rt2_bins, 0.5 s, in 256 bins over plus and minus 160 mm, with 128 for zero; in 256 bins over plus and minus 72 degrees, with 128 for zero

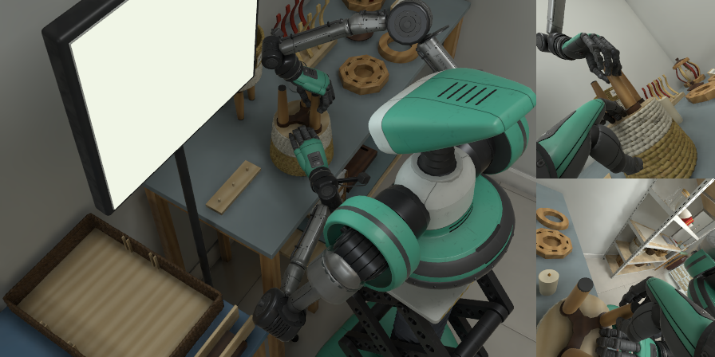R 462 -122 243, -1 -1 -100, -68 -73 1, 16, tips 15 31 123, 22 62 126, 4 62 125, -12 56 121, -28 58 109. L 442 -79 115, 63 -41 -65, -59 28 -76, 78, tips 15 0 124, 21 -93 125, 4 -93 125, -12 -94 121, -28 -95 107. Base. Camera -351 832 1506, 45 -43 -78, -72 -69 -4

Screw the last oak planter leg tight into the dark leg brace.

0 129 129 128 128 128 141 203 124 110 134 129 140 132 127 135 130 128 130 128 128 130 128 128 128 128 128 128 128 88 128 128 128 128 129 128 128 128 128 128 128 128 128 128 128 128 128 128
